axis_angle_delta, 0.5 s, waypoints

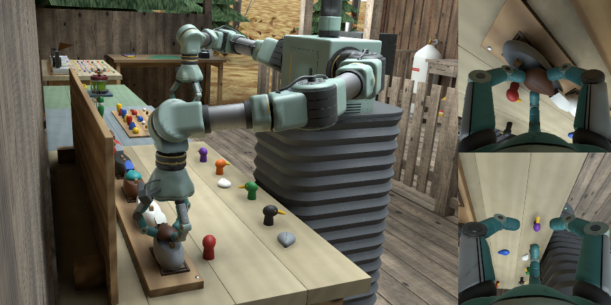R 340 -373 185, 0 1 -100, -95 32 1, 54, tips 0 -34 135, 30 17 136, -30 18 137. L 609 384 68, 2 0 -100, 96 -27 2, 37, tips 0 29 133, 20 -12 132, -23 -13 132. Base. Camera 829 1241 507, -36 -89 -28, -93 36 4

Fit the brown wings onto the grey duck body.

right position: 0.0 0.0 0.0; gripper: 5.4; thumb: 0.0 0.0 0.0; index: 0.0 0.1 0.0; middle: 0.0 0.0 0.0
left position: 0.0 -0.1 -0.6; gripper: 2.2; thumb: 0.0 -2.2 -1.5; index: -1.4 1.6 -1.2; middle: 1.9 2.1 -1.9
base: 0.0 0.0 0.0
